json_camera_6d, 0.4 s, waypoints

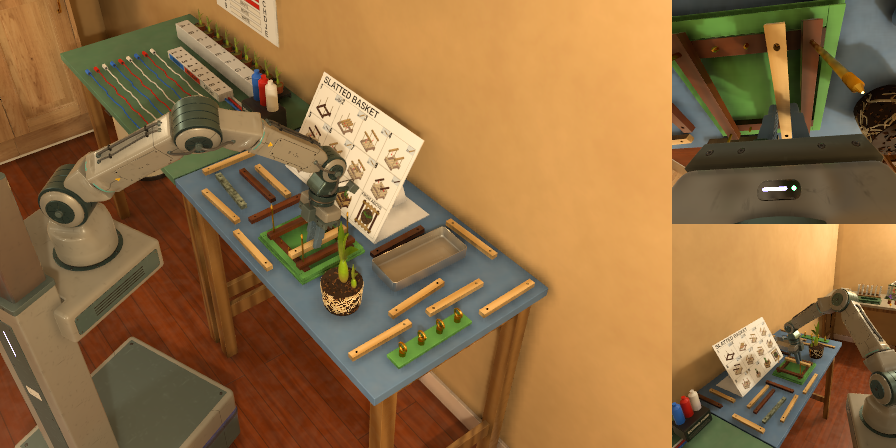R -55 41 1830, -16 81 56, 59 53 -61, 17. Base. Camera 1298, -2 -75 -66
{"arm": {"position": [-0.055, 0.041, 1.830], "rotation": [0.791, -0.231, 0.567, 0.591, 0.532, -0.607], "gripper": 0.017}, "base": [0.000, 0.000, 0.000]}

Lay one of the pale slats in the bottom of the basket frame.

{"arm": {"position": [-0.055, 0.051, 1.838], "rotation": [0.791, -0.232, 0.566, 0.591, 0.532, -0.607], "gripper": 0.000}, "base": [0.000, 0.000, 0.000]}
